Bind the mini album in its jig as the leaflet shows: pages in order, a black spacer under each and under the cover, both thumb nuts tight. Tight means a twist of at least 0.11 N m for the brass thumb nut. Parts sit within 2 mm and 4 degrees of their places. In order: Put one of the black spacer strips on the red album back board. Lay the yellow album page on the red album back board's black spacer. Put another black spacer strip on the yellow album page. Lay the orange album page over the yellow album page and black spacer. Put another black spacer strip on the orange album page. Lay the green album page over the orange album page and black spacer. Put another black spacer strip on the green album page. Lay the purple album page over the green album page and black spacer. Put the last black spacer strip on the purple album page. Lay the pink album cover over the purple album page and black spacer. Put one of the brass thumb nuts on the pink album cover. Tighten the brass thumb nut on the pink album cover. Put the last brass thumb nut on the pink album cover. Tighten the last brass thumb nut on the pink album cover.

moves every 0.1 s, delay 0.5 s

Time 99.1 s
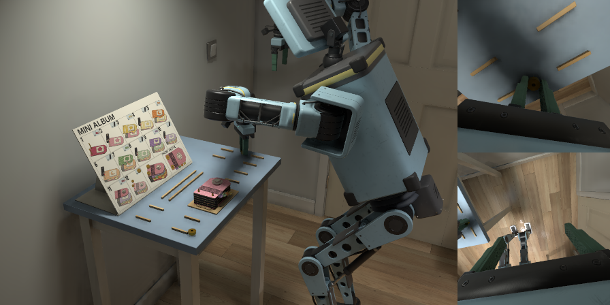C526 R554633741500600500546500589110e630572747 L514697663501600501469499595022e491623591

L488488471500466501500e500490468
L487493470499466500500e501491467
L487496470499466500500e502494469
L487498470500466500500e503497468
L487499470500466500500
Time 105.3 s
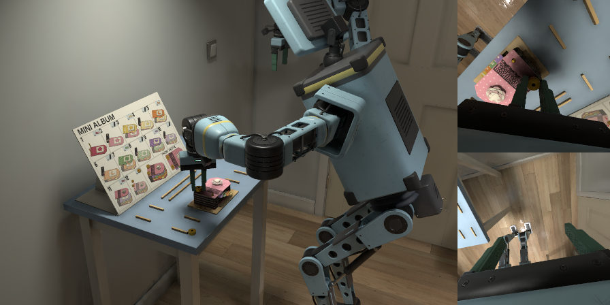C526 R554633741500600500546500589110e630571747 L474686569500600500400500494022e522628508

Re500500499 L500501500500557500500e500497500
L500501500501557500500
L500501500501558500500
L500501500500557500500
L500501500500554500515
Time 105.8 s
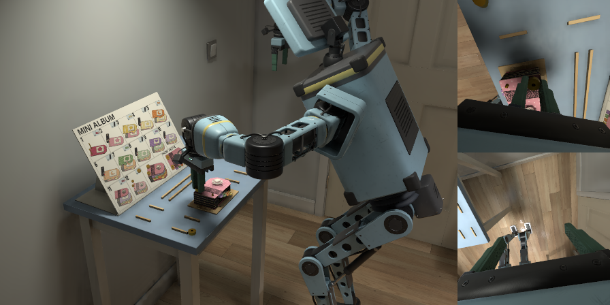C526 R554633741500600500546500589110e630571746 L474686569500600501446500584022e522627508

L500501500500537500510
L500501500501512500500
L500500500500480500500
L500499500500454500500
Re500501500 L500499500500443500500e500497500
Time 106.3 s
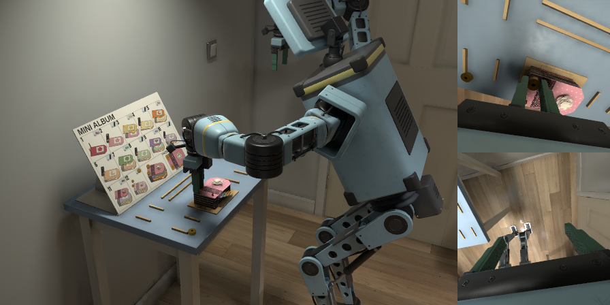C526 R554633741500600500546500589110e630571746 L474686569500600500546500589022e522627508

L500500500500441500500
L500499500500440500500
L501501500499440500500
L500500500499440500500
L500500500500441500500
